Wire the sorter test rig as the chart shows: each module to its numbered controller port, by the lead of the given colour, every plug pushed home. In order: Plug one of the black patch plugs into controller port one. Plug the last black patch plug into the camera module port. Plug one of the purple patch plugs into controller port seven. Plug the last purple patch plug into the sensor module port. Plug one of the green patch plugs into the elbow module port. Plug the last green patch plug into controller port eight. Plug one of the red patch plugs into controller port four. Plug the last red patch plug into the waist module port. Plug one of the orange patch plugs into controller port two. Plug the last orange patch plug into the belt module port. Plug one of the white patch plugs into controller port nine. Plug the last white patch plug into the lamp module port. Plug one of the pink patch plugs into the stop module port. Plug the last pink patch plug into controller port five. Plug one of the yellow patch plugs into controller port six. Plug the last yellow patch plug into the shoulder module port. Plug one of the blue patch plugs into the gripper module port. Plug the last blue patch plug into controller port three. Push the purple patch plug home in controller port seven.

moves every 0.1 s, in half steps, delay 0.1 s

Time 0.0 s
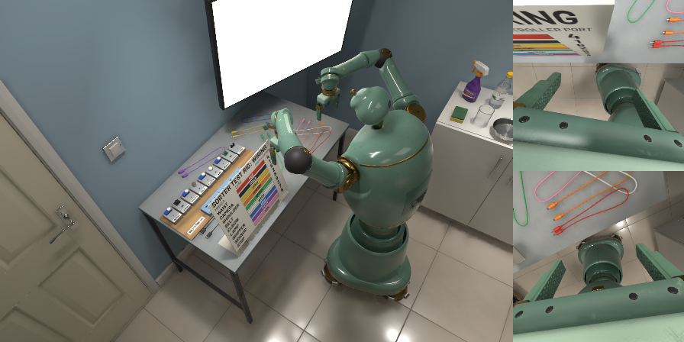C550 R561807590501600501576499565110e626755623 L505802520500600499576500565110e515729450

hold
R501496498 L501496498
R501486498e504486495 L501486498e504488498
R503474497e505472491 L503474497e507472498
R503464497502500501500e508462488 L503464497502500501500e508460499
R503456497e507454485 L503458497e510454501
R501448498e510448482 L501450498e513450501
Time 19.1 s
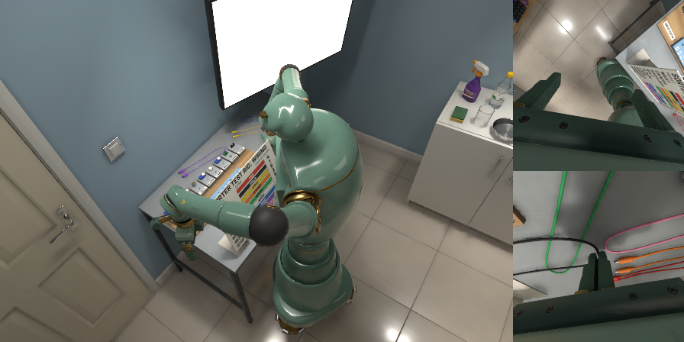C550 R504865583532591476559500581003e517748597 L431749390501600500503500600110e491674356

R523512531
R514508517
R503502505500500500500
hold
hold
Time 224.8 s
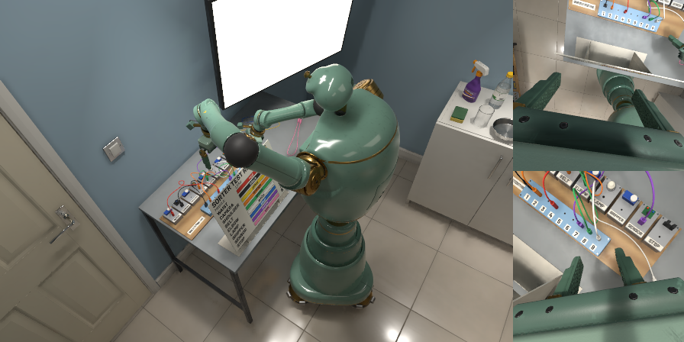C550 R457827554451587491478498598050e552787583 L444749477501600499559500581110e475674415

B509499518
B516499530
B520499539
B522499544
B523499545
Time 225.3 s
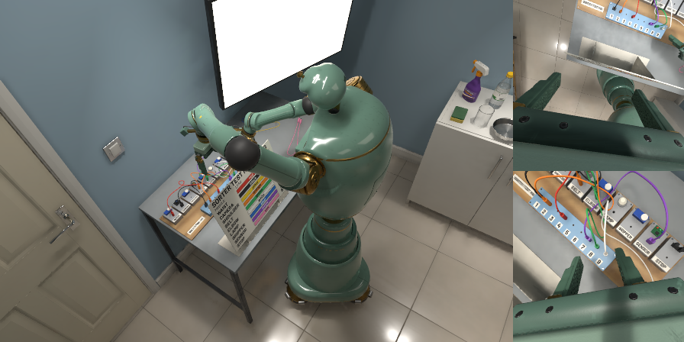C550 R444827548453587486469498595050e539786585 L439749470501600499551500586110e476674412

B521499542
B517500533
B511500521
B505500509
hold
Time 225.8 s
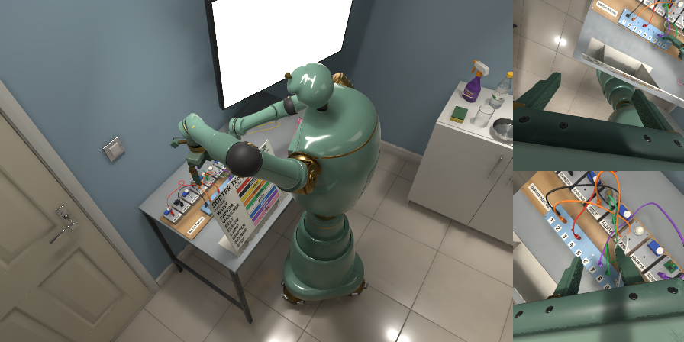C550 R430827538455587481458498591050e517786587 L433749460501600500540500592110e478674407

hold
hold
R500500500
hold
hold
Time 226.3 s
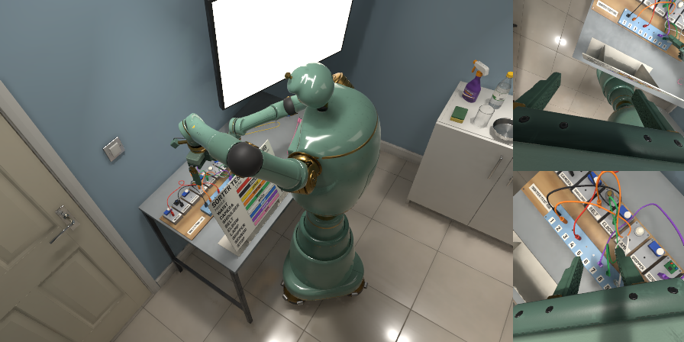C550 R430827538454587481458498591050e517786587 L434749460501600500540500592110e478674406

R532480533510492488500
R564466569521484473500
R580474591526480467500
R583492596530478462500
R585502600534476461500
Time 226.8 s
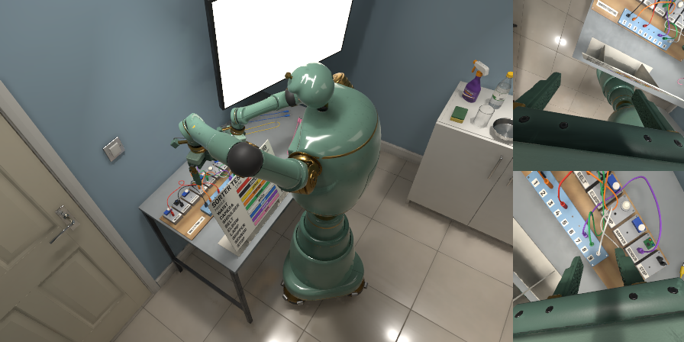C550 R441823550469594489449493586050e519780596 L434749460501600500540500592110e478674406

R585502600537476458500
R587506602539478455500
R584512602542478455500
R573538590543478453500
R557564571543480453500
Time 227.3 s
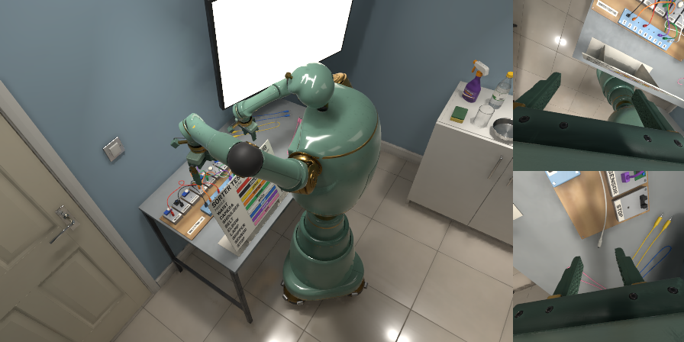C550 R465826580508597524427489567050e522769606 L434749460501600500540500592110e478674406

R536586547546480453500
R517594526545482454500
R508584512540484460500
R508570507533486468500
R506558502521492481500
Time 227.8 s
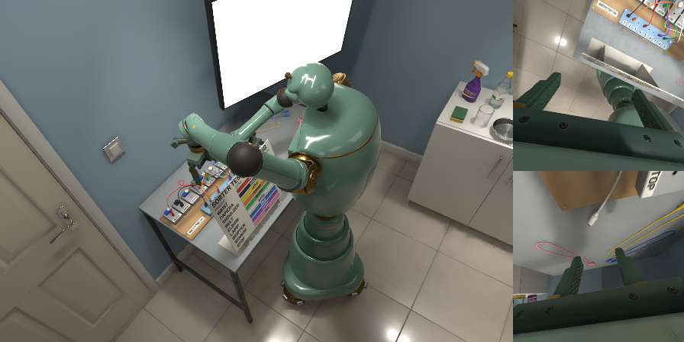C550 R471846589534574557415498553050e511777591 L434749460501600499540500592110e478674406

R503546500
R500528500
hold
hold
R500498500500498500500
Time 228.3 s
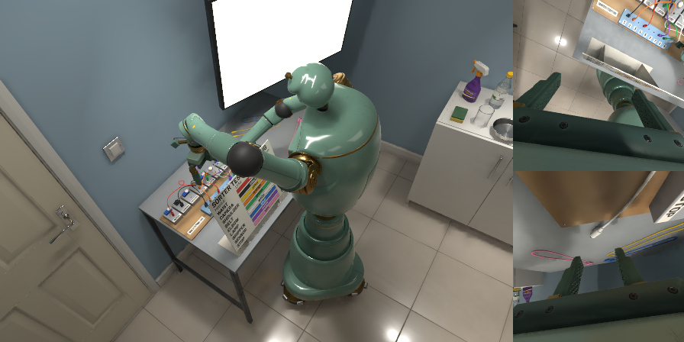C550 R472856589538566565414500550050e508783579 L434749460501600499540500592110e478674406

R502502501500500500486
R503514508
R508528515502502501500
R510540519500504503500
R510544519500504503500
